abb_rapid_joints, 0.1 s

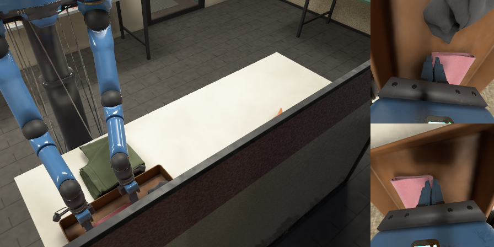R joints -5 26 57 0 -65 -90, 658 -167 31, 33 3 -94, -94 -8 -33, 6. L joints -20 28 54 -9 -65 -63, 638 48 30, 32 3 -95, 94 9 33, 7. Torso joints 757. Base. Camera 1401 -183 1246, -61 39 -69, 55 84 0
T_ROB_R: MoveAbsJ [-4.8,26.5,57.3,0.0,-64.7,-90.2], vmax, fine, tool0;
T_ROB_R: g_MoveTo 6.3;
T_ROB_L: MoveAbsJ [-19.7,28.5,54.0,-8.6,-65.3,-62.6], vmax, fine, tool0;
T_ROB_L: g_MoveTo 7.2;
Set_torso [757.0];
Set_base [0.0,0.0,0.0];

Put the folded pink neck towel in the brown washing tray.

T_ROB_R: MoveAbsJ [-4.7,27.1,56.9,0.1,-67.2,-90.4], vmax, fine, tool0;
T_ROB_R: g_MoveTo 46.3;
T_ROB_L: MoveAbsJ [-19.7,28.8,54.0,-7.8,-67.4,-63.0], vmax, fine, tool0;
T_ROB_L: g_MoveTo 47.2;
Set_base [0.0,-0.1,0.0];
